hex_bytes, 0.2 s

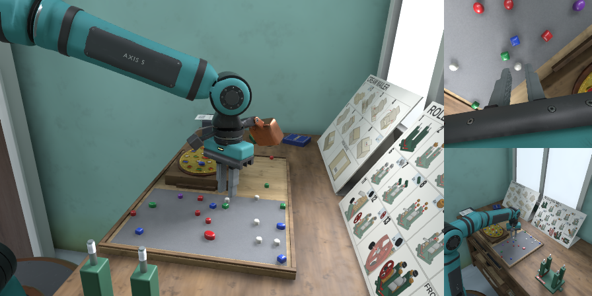R 17 339 637, 0 100 0, -73 0 68, 22. Camera 389, 1 35 94, 100 -1 0

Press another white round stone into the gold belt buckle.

7FF800871800800800CD0
